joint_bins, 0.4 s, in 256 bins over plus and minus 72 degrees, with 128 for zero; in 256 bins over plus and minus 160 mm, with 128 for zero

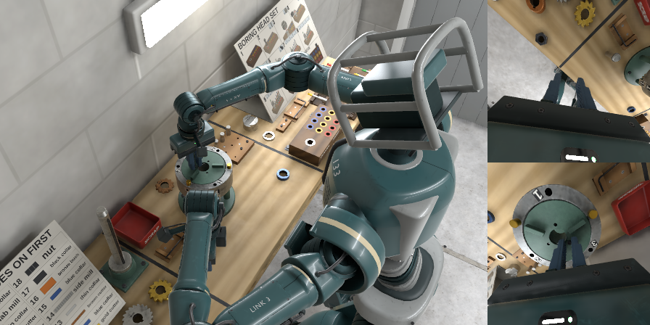R joints 89 4 -90 64 -91 89 84, 526 23 161, 1 0 -100, 40 92 0, 12. L joints 118 73 -114 136 -83 86 92, 313 270 199, 0 0 -100, 52 -85 0, 30. Torso joints 387. Base. Camera -70 725 1219, 35 -55 -76, -85 -53 0

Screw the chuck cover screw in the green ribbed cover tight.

128 128 128 127 129 128 39 28 128 128 128 128 128 128 128 69 128 128 128 128
